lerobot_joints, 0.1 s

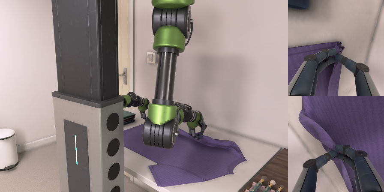R joints -18 -26 116 -60 -44 -103, 450 -204 82, 50 -8 -86, -75 44 -48, 0, tips 0 -5 141, 12 5 143, -12 6 144. L joints 5 -4 92 44 -24 130, 601 217 47, 50 -8 -86, 83 -22 51, 0, tips 0 6 142, 12 -7 144, -12 -6 144. Torso joints 671. Base. Camera -679 -652 590, 79 57 -25, 59 -81 1
{"right_j1.pos": -18.2, "right_j2.pos": -25.7, "right_j3.pos": 115.6, "right_j4.pos": -60.0, "right_j5.pos": -44.0, "right_j6.pos": -102.5, "right_grip.pos": 0, "right_thumb_x.pos": 0.0, "right_thumb_y.pos": -5.4, "right_thumb_z.pos": 141.3, "right_index_x.pos": 11.5, "right_index_y.pos": 5.2, "right_index_z.pos": 143.4, "right_middle_x.pos": -11.5, "right_middle_y.pos": 5.8, "right_middle_z.pos": 143.6, "left_j1.pos": 4.8, "left_j2.pos": -4.2, "left_j3.pos": 91.7, "left_j4.pos": 43.7, "left_j5.pos": -24.0, "left_j6.pos": 130.3, "left_grip.pos": 0, "left_thumb_x.pos": 0.0, "left_thumb_y.pos": 6.1, "left_thumb_z.pos": 141.5, "left_index_x.pos": 11.5, "left_index_y.pos": -7.2, "left_index_z.pos": 144.1, "left_middle_x.pos": -11.5, "left_middle_y.pos": -6.2, "left_middle_z.pos": 143.7, "t1.pos": 670.9, "forward.pos": 0.0, "left.pos": 0.0, "turn_left.pos": 0.0}

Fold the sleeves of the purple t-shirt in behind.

{"right_j1.pos": -20.8, "right_j2.pos": -27.7, "right_j3.pos": 111.8, "right_j4.pos": -69.8, "right_j5.pos": -43.3, "right_j6.pos": -89.8, "right_grip.pos": 0, "right_thumb_x.pos": 0.0, "right_thumb_y.pos": 12.0, "right_thumb_z.pos": 131.5, "right_index_x.pos": 11.5, "right_index_y.pos": -8.7, "right_index_z.pos": 136.4, "right_middle_x.pos": -11.5, "right_middle_y.pos": -8.2, "right_middle_z.pos": 136.6, "left_j1.pos": 5.4, "left_j2.pos": -5.3, "left_j3.pos": 90.1, "left_j4.pos": 54.5, "left_j5.pos": -21.1, "left_j6.pos": 119.2, "left_grip.pos": 0, "left_thumb_x.pos": 0.0, "left_thumb_y.pos": -12.8, "left_thumb_z.pos": 130.6, "left_index_x.pos": 11.5, "left_index_y.pos": 8.2, "left_index_z.pos": 137.1, "left_middle_x.pos": -11.5, "left_middle_y.pos": 7.6, "left_middle_z.pos": 136.8, "t1.pos": 670.9, "forward.pos": 0.0, "left.pos": 0.0, "turn_left.pos": 0.0}
